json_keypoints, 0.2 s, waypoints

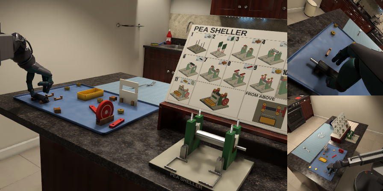R 506 507 50, -1 1 -100, 98 21 -1, 44, tips 15 18 122, 24 77 123, 6 77 123, -9 32 78, -18 32 70. Base. Camera 89 -548 381, 67 69 -29, 73 -68 7
{"arm": {"points": [507.2, 506.4, 169.7, 475.1, 500.6, 49.9, 537.3, 514.2, 49.5], "thumb": [15.1, 18.3, 122.0], "index": [23.5, 77.0, 123.1], "middle": [6.1, 77.1, 122.6], "ring": [-8.9, 31.5, 78.0], "little": [-18.5, 32.0, 70.4]}, "base": [0.0, 0.0, 0.000]}

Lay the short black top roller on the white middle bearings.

{"arm": {"points": [507.2, 506.4, 153.4, 474.7, 500.6, 33.7, 537.1, 514.8, 33.1], "thumb": [15.1, 18.0, 122.0], "index": [23.5, 77.2, 123.1], "middle": [6.1, 77.2, 122.6], "ring": [-8.5, 31.5, 76.7], "little": [-18.3, 32.3, 71.2]}, "base": [0.0, 0.2, 0.001]}
